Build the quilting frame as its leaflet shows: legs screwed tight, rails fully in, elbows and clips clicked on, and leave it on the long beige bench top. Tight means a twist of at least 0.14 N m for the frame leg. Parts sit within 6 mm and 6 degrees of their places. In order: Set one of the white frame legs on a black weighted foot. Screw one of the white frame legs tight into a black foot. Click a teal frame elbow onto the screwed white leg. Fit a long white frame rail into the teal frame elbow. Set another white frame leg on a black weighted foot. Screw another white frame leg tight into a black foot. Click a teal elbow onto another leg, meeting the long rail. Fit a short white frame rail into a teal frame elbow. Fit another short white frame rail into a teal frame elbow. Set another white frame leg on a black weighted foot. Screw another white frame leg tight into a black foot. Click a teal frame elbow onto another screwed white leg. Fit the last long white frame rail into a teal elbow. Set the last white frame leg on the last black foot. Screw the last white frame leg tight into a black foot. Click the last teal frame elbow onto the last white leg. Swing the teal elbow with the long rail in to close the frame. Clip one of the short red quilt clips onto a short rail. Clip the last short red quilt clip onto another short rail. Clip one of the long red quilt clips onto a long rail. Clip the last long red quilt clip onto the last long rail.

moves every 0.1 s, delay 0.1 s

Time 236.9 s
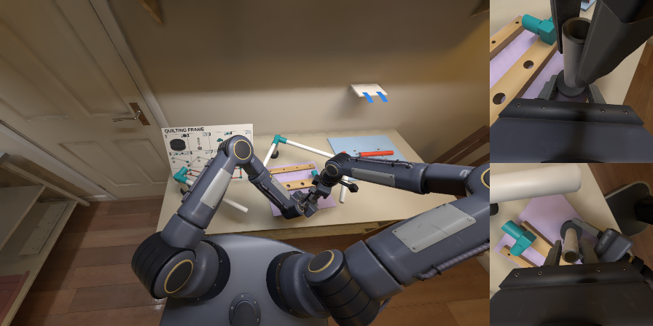C554 R581666329500600500461500408038e613558278 L582684329563565542555500417054e493594331

R499499500500448500500e510512498
R498499500500449500500
R499500499500448500500e509511498
R499500499500449500500
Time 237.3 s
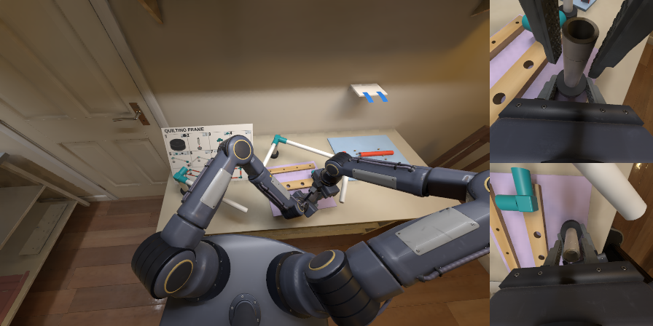C554 R581666329501600500537499407038e617562277 L582683329563565543555500417054e493594331

R499499499500449500500e508511498
R499499499499448500500
R500499499499448500500e508512498
R499499499500449500500
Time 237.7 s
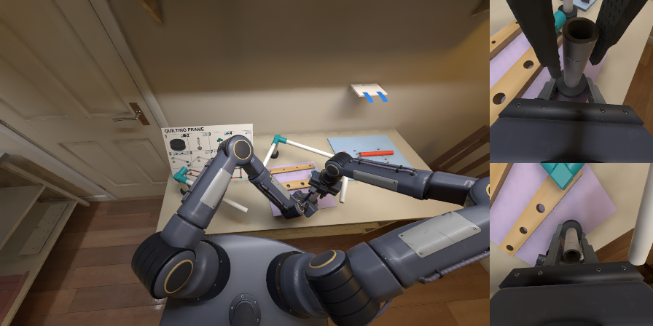C554 R581666329501600499591499458038e620566276 L582683329563565543555500417054e492594331

R499499499500448500500e508512498
R499499499500448500500
R499500499500449500500e507512499
R498500499500449500500
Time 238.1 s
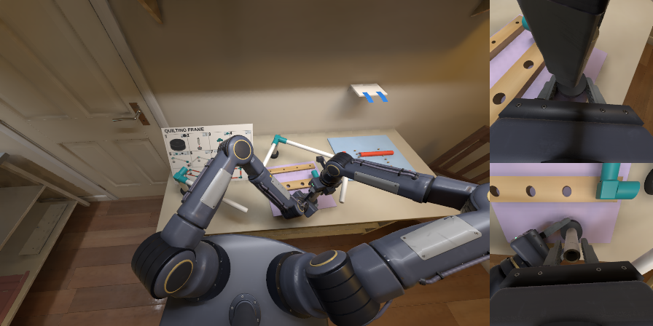C554 R581666329500600500594500533038e623570274 L582683329563565543555500417054e492594331

R499499499499448500500e506511499
R499499500500449500500
R499499500500449500500e505511499
R499499499500449500500
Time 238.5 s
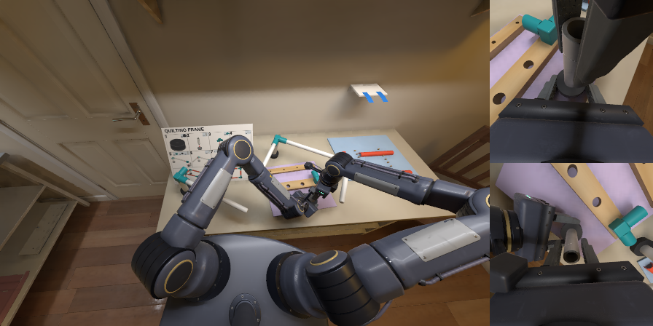C554 R581666329500600500545500590038e625575274 L582683329563565543555500417054e492594331

R499499499500448500500e505510498
R499499499500448500500
R499500499500449500480e504510500
R499499499500449500500
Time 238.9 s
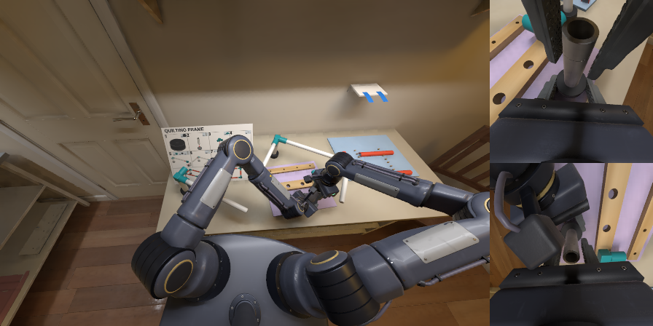C554 R581666329500600500469500595038e627579273 L582683329563565543555500417054e492594331

R499499499500453500500e503509499
R499499499500470499500
R499499500500492500500
R499499500500519500500
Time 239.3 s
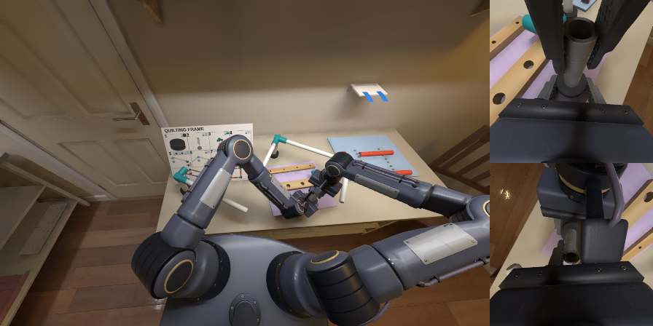C554 R581666329501600500425501566026e628581273 L582683330564564543556500417054e492594331

R499500499501541500500e498495501
R499500499501550499500
R499499499500551499500e497494502
R499499499500551499500
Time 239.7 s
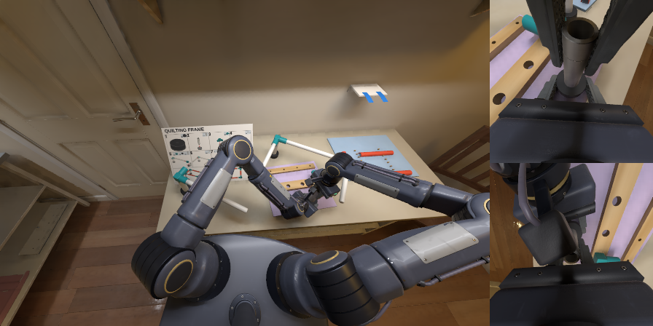C554 R581666329500600500473500596026e628579273 L582683330564564543555501417054e492594331

R499500499500552499500
R499500499500551499500e497492502
R499500499500551499500
R500500498500552500500e496492501
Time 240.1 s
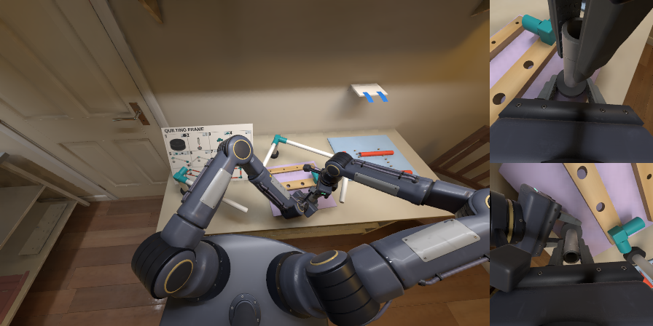C554 R581666329501600500548500588026e626576274 L582683329564564542555500417054e492594331

R499500498500551500500
R499500498500551499500e495492503
R499500498500552499500
R499500498500552500500e495492503
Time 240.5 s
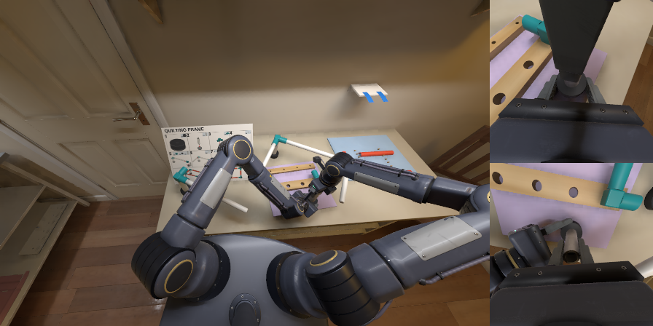C554 R581666329501600500595499531026e624571274 L582683329564564542555500417054e492594331

R499500498500553500500
R498500498499553500500e494492504
R498500498499551500500
R498500498500551500500e493492504
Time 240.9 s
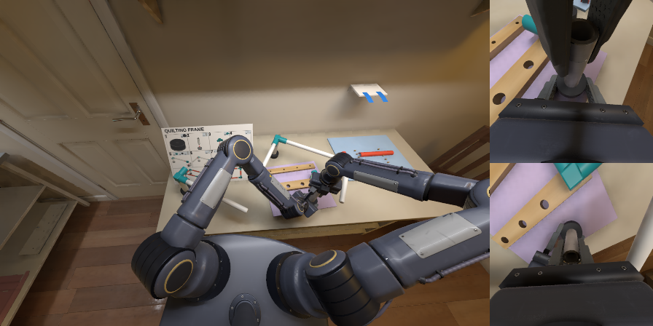C554 R581666329501600500589500455026e621567275 L582683329564564542555500417054e492594331

R498500498500551500500
R498500498500551500500e493493504
R498500498500552500500
R497500498500552500500e493493504
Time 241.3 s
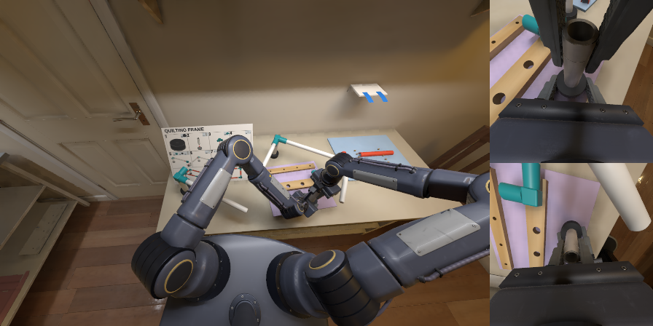C554 R581666329501600501533500406026e618563276 L582683329564564542555500417054e492594331

R497500498500552500515
R497500499500552500512
R497500499500547500500e493494505
R498500499500530500500
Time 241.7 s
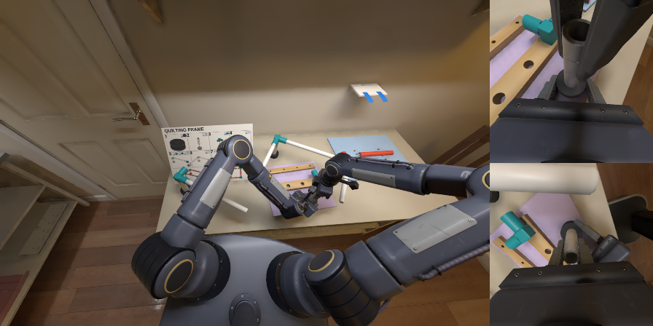C554 R581666329501600500459501409026e614558278 L582683330564564542555500417054e492594332

R498500499500508500500
R499499499499480500500
R499499499499458500500
R499499500500448501500e510512497
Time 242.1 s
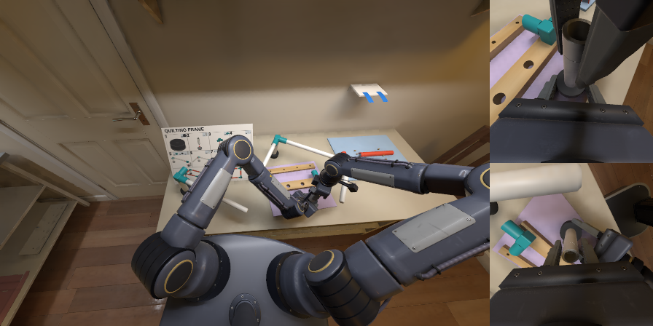C554 R581667329501600500462500407038e613558278 L582683329563565543555500417054e493594331

R499499499500446501500
R499499499500446500500e510512497
R498499499500446500500
R499500499499446500500e509512499
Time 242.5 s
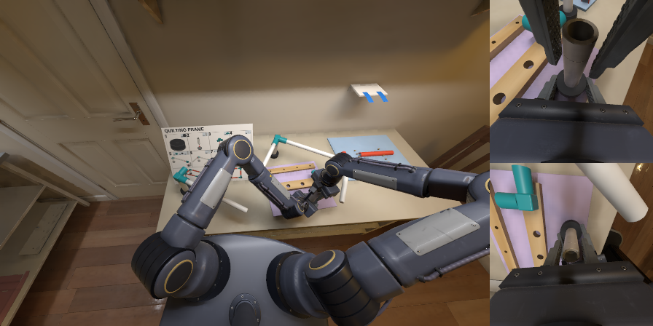C554 R581667329500600500540500408038e617562276 L582683329563565543555500417054e493594331

R499499499499446499500
R499499500500446500500e508512498
R499499500500446500500
R500500499500447500500e508513498
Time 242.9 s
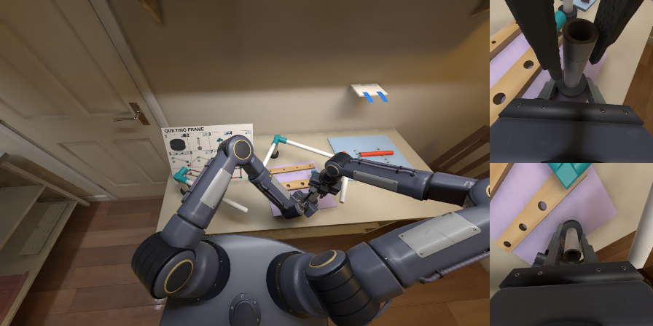C554 R581666329500600500594500465038e621567276 L582683329563565543555500417054e493594331

R499499499500447500500
R499499499499447500500e507512499
R498499499499446500500
R499500499500446500500e505510499
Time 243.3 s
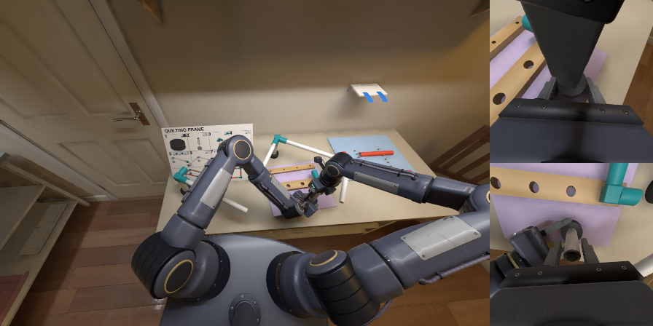C554 R581667329501600499591500542038e624571275 L582683329563565543555500417054e493594331

R499499499500446500500e506511498
R499499499500447500500
R499499500500446500500e505511499
R499499499500446500500
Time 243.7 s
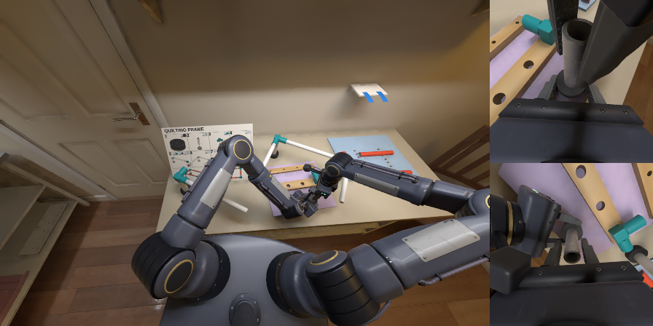C554 R581667329500600500532500595038e626576274 L582683329563565543555500417054e492594331

R499499499500447500500e504512500
R499500499500448500500
R499500499500447500500e503509500
R499499499500445500500
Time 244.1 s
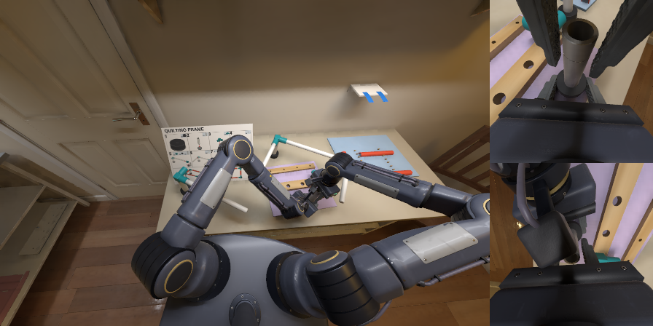C554 R581667329500600500455500589038e628580273 L582683329563565543555500417054e492594331

R499499499500447500500e503510500
R499499500500447500500
R499499500500446500480e503510500
R499499499500445500500
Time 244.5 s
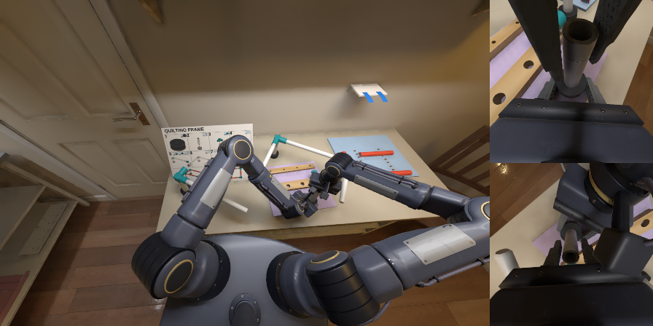C554 R581667329500600500404500529038e629583273 L582683329563565543555501417054e492594331

R499499499500451500500e502508500
R499499499500469500500
R498499499500488500500
hold
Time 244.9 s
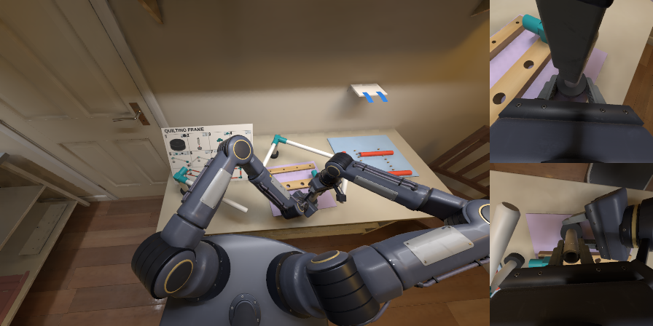C554 R581667329501600500404501472026e630586272 L582683330563565543556500417054e492594331

hold
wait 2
R498500499500521500500
R498500499500543500500e499497501
R498500500500551500500
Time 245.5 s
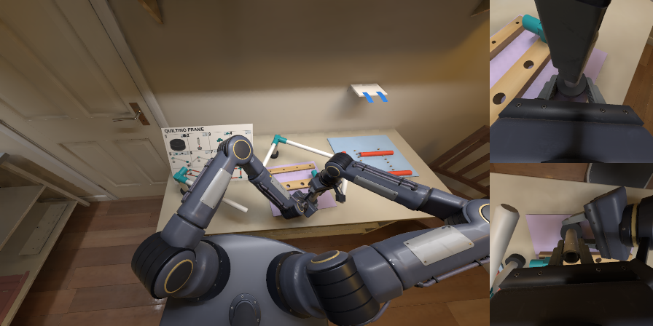C554 R581667329501600500401501483026e630585273 L582683330564564543555500417054e492594331

R499500499501553500500e498495501
R499500499501553500500
R499500499500552500500e497493501
R499500500500552500500
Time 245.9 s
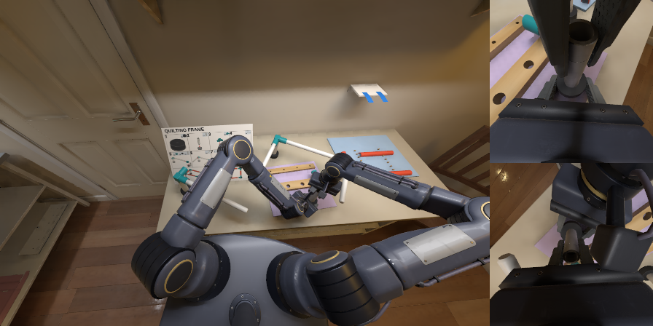C554 R581667329500600500417500556026e629583273 L582684330563564543555500417054e492594331

R499500499500553499500e497493502
R499499499500551499500
R499500499500551499500e497493502
R499500499500552499500
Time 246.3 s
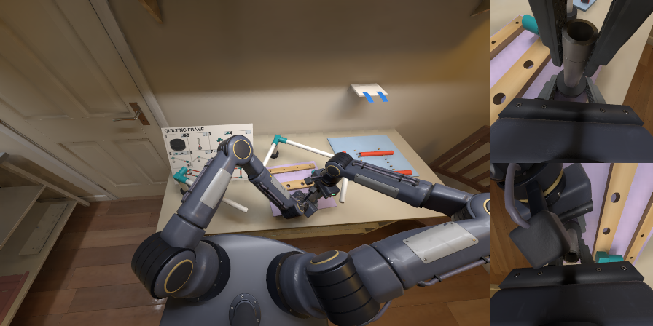C554 R581667329500600500480500598026e627579273 L582683329564564542555500417054e492594331

R499500499500553499500e496492503
R499499499500553500500
R499499499501552500500e496492501
R499499498500552500500
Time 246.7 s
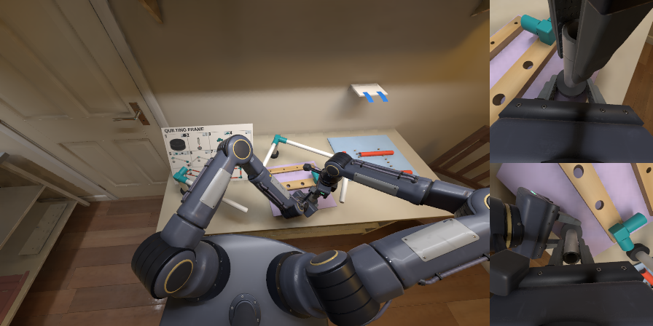C554 R581667329501600500553500585027e625575274 L582683329564565542554500416054e492594331

R499499499500553500500e495492503
R499499499500554500500
R499499499500553500500e495492502
R499499498500553500500
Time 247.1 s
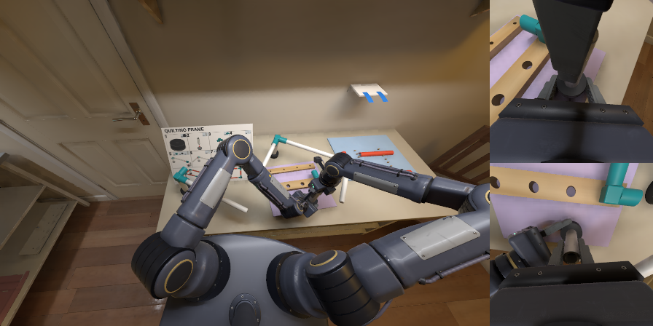C554 R581667329501600500597499525026e623571275 L582683329564564541554500416054e492594332

R499500498500555500500e495492502
R498499499500555500500
R499499499501553500500e494492502
R498500499501556500500
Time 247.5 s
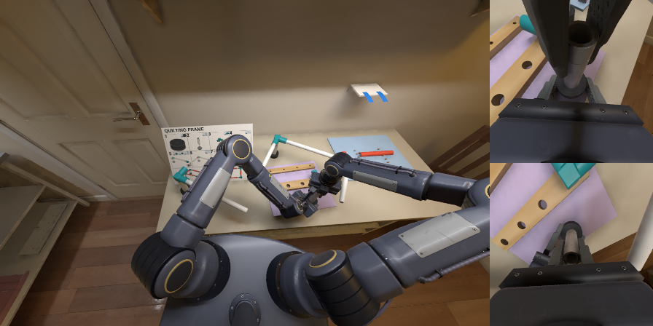C554 R581667329501600499588499452027e620567276 L582683329565565540553500415055e491594332

R499500499501552500500
R499500499500533500500e496496502
hold
hold
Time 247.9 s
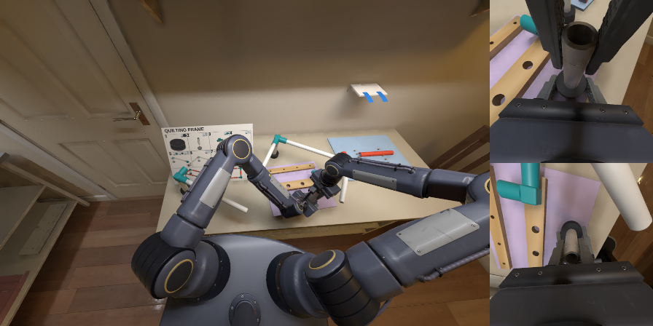C554 R581667329501600500541500409027e618563277 L582683329564565541554500416056e492594332

hold
Le499507502
Le492517507
Le488524509
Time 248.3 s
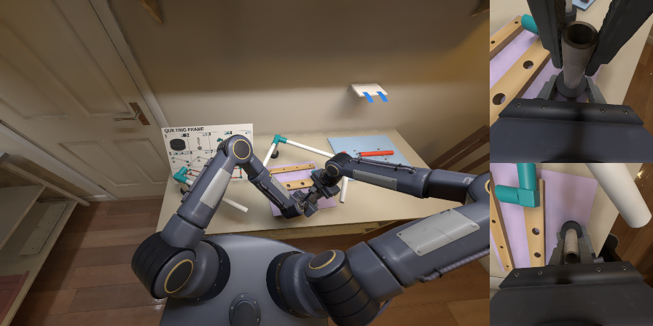C554 R581667329500600500538500408026e618564276 L582683329564565542555500416056e492595332

Le488525508
hold
hold
hold
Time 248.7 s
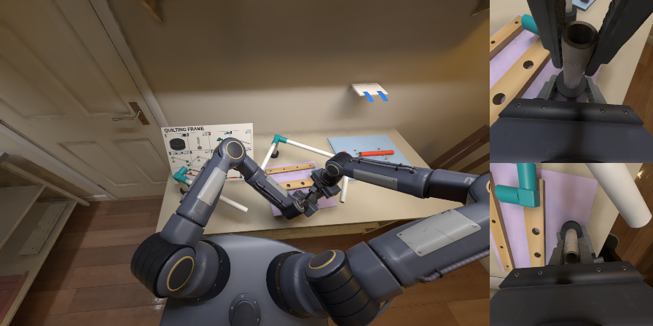C554 R581666329500600500538500408026e618563276 L582683329564565542555500416056e487602335

R499500499500501500516 L500499500501499499517
hold
hold
L500499500500499500500
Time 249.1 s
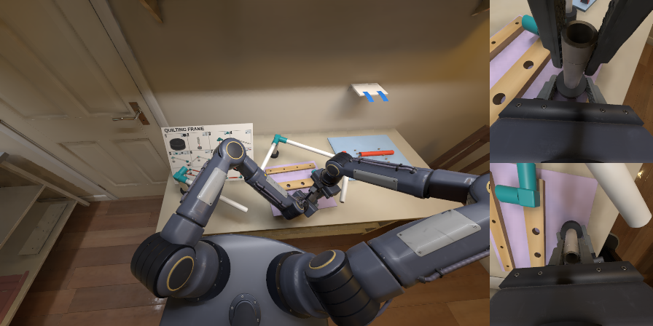C554 R581666329500600500538500408026e618563276 L582683329564564542555500416056e487602335

hold
R499499500
R499498500500491499500 L495496497
R499499499500474499500 L490491493
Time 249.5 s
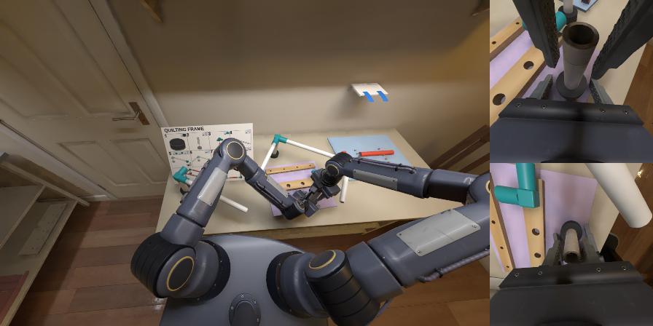C554 R581666329500600500539499408042e618563276 L582683330563564543556501417073e487602335

R498499499500462500500e507508500 L483483489
R499499499500458500500 L478476485500501501500
R500499499500458500500 L474470483499503502500
R499500499500458500500e506510499 L470464483497505505500
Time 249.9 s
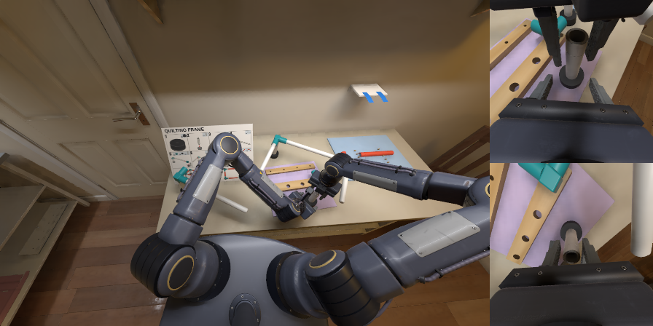C554 R581667329501600500581499442042e620566276 L575675324563565542555501416073e483597336

R499499500500458500500 L469460483497507506500
R499499499499458500500e506511499 L469458482497508507500
R499494499500467500500 L468459482496508507500
R499486499500484500500 L468459483496508507500
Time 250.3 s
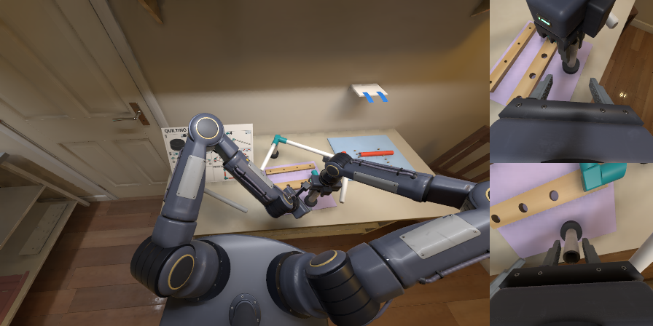C554 R581667329500600500600500499042e623570275 L562658317561572533546501411073e472577334

R499476499 L465461484497508507500
R499467499e494482489 L461463485497508508500
R501468504500497500503e496487491 L456469488497508508500e452458467
R506479512500490500500e499499499 L452477492497508508500e447472469
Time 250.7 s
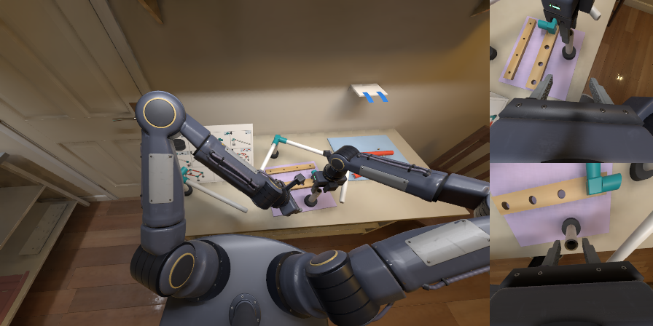C554 R581656329501600500600499508042e621565271 L546642311556580523535502406073e455554323

R510491519500485500507e502508506 L449485497497508508500e445483472
R511497521500483500500e504513511 L447492501498508508500e445493476
R511499522500483499503e504515513 L445498503499508508500e445500480
R511499522500482499500 L444500503499508507500e446506478
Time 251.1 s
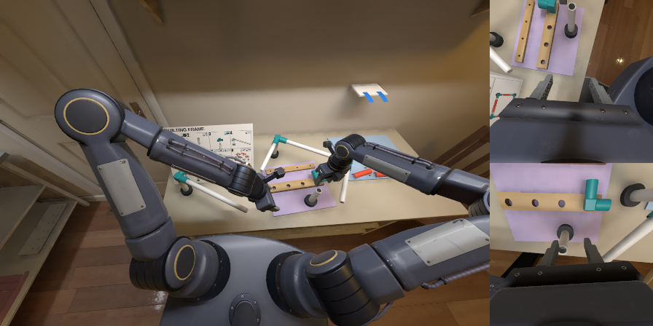C554 R586652337500600500596500530052e622566272 L524637311548587514524503403073e432545311

R511499522500482500504 L443500504499508507500e447509475
R512499522501482500500 L444501504499508508500e451511473
R512502521501482500503 L444501504499508508500e455512470
R510505519500482500500 L443500505499508508500e458514467
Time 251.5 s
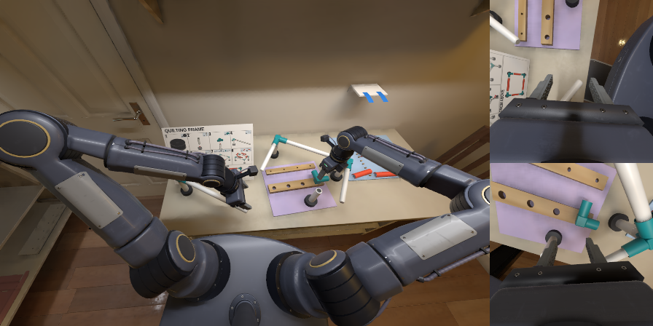C554 R591652347500600500584500554059e623573278 L500637313540592508512503401073e410548300

R508510516500482500504 L442500505499507508500e461515465
R506516512501482499500 L444500505499507507500
R505521509501484499500 L444500505499508508500
R504524506500487500500 L443500505499508508500
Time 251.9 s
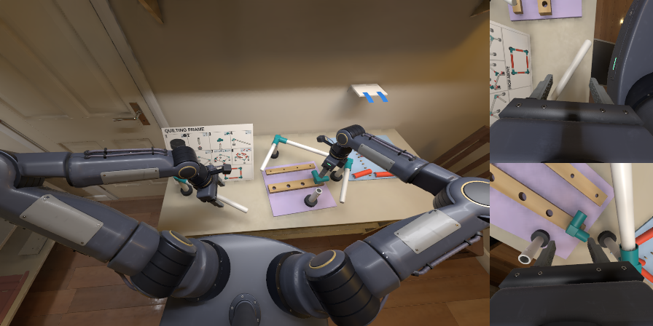C554 R594658354500600500567500575063e624580283 L476638315530595503501503400073e393554285

R502523503500491500500 L443500508499507508500
R501518501 L445500512500507508500
R500512499501500500503 L446500516500508508500
R500505499 L447499519501508508500e490513488
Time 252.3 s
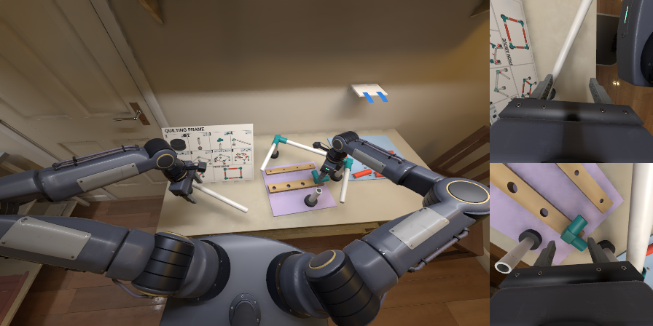C554 R595667355500600500558500581063e625586286 L453638319519598499489501401073e384560271

R500501499500500500500 L449499523501507508500
L449499528502507508500
L453500529502507508500
L457500526502507507500
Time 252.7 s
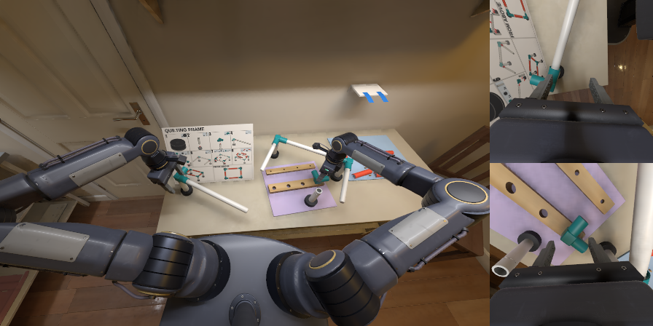C554 R595668355500600500558500581066e625586286 L432638330508600499478501402073e381565268

L465499522501506506500
L475499516501504504500
L485499509501502503500
L493499503
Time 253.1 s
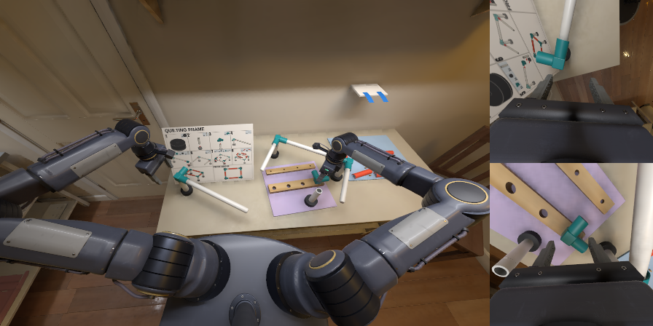C554 R595668355500600500558500581066e625586286 L419638338501600500471500404073e381567270

Le498503501
Re501504500
L500500499
hold
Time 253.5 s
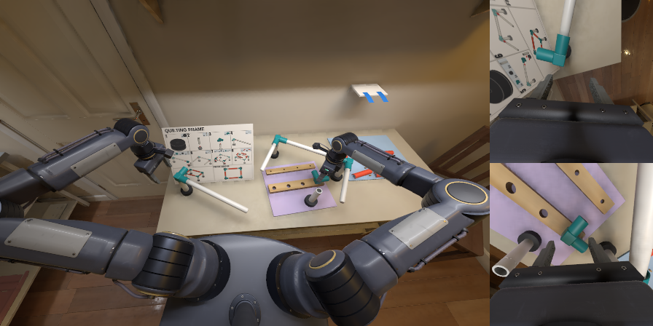C554 R595667355500600500558500581066e625587286 L418638338500600500470500404073e380567271

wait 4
L501500499
hold
hold
L500499499
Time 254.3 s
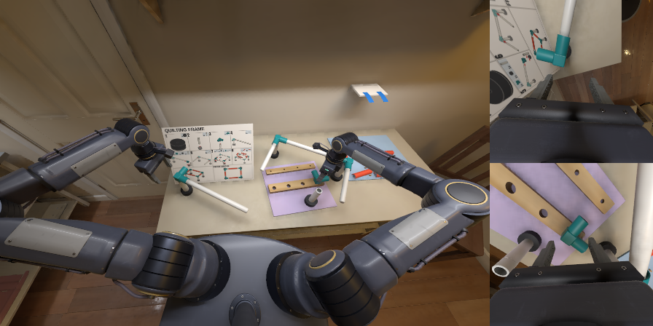C554 R595667355500600500558500581066e625587286 L418638339500600500471500404073e380567271

hold
R500503499
R499510499
R498517499
R499522499
R500522499
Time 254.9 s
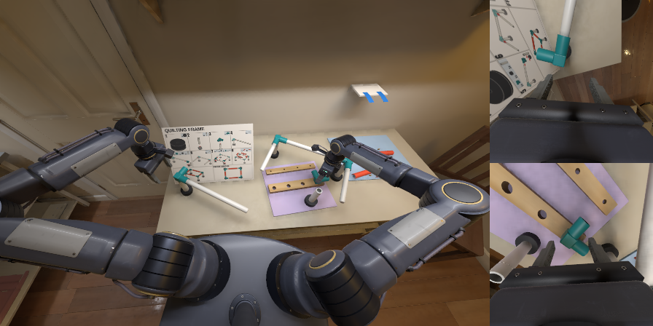C554 R595672355500600500558500581066e625589287 L418638339500600500471500404073e380567271

R500517499
R500511499
hold
hold
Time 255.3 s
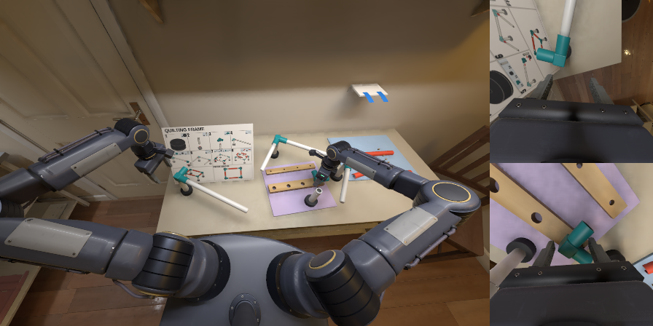C554 R595679355500600500558500581066e625593288 L418638339500600500471500404073e380567271

hold
R500499499500500500460
R500499499500500500460
R500499499500500500460
hold
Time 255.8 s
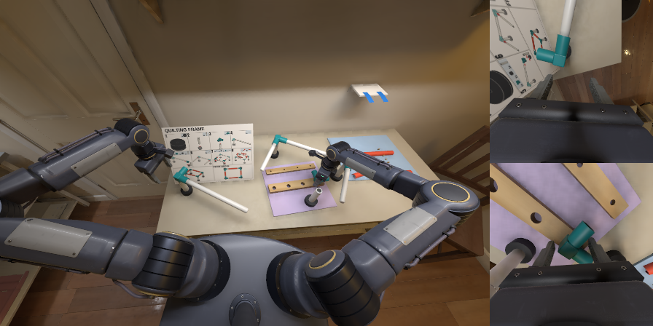C554 R595680355500600500558500581061e625593288 L418638339500600500471500404073e380567271

R500500499500500500460
R500500499500500500490
R500500499500500500490
R500500499500500500490
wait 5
R500491499
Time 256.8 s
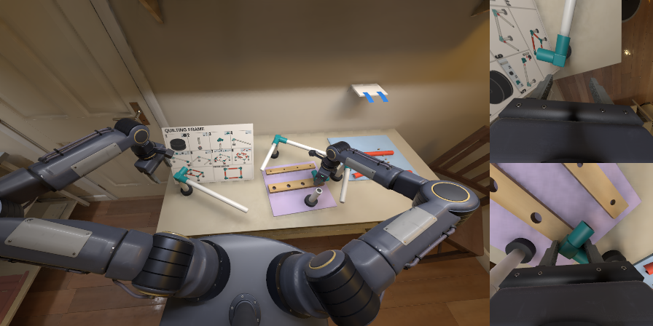C554 R595680355500600500558500581050e625593288 L418638339500600500471500404073e380567271

R500481499
R499472498501498500500
R497468495500495500500
R495470490500490500500
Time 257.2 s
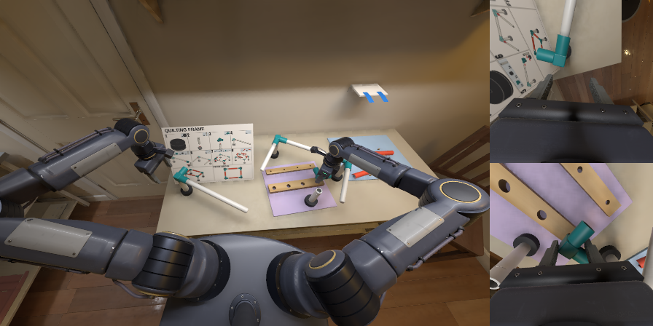C554 R595671355500600501557499582050e625588287 L418638338500600500471500404073e380567271

R493476486500485500500
R492481483500483500500e504489489
R491483483500482500500
R492485483500482500500
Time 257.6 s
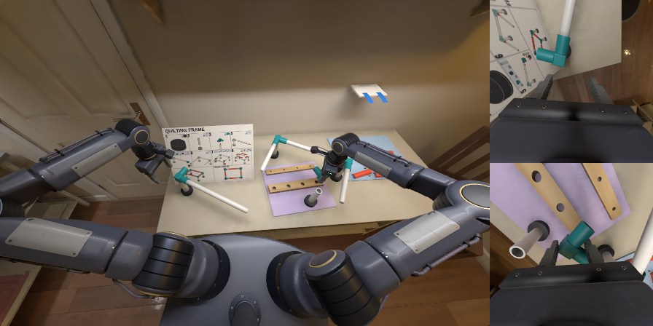C554 R591663349500600501537499593050e626583282 L418639339500600500471500404073e380568271

R491485483499482500500
R491484483499482500500
R491485483500482500500e502493488
R492485484500482500500
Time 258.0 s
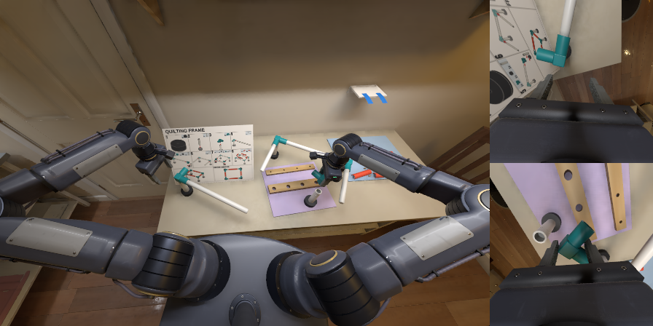C554 R588656342500600500511500599050e626578277 L418639339500600500471500404073e380568271

R492485483500482500500
R491484483500482501500
R491485483500482501500
R492486484500482500500
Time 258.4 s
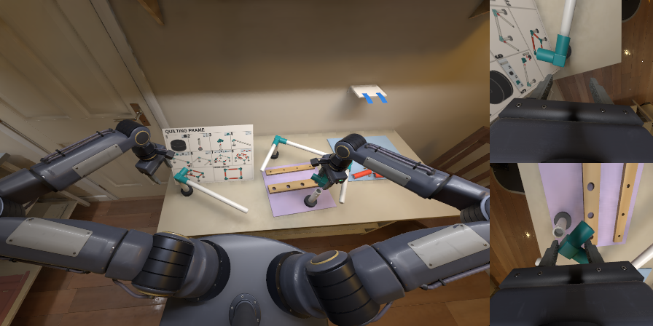C554 R584650335500600501484499599050e626574272 L418639339500600500471500404073e380568271

R492489485500484500500e501497492
R495498489500489500500
R498507494499495500500
R499507498
